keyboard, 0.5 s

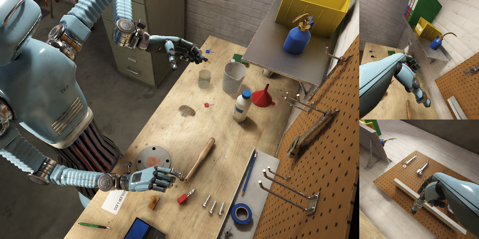R -23 877 286, 82 55 -16, 56 -83 3, 29, tips 16 52 128, 16 126 128, 7 70 82, -10 63 72, -21 60 63. L 27 649 654, 53 35 -78, -73 -28 -62, 108, tips 16 -23 126, 25 -155 127, 7 -155 127, -11 -156 122, -28 -156 103. Camera 2012, 0 85 53, 100 0 0

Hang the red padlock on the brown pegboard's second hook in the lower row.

R> d3 f22 s7 i27 e16 j5 x1
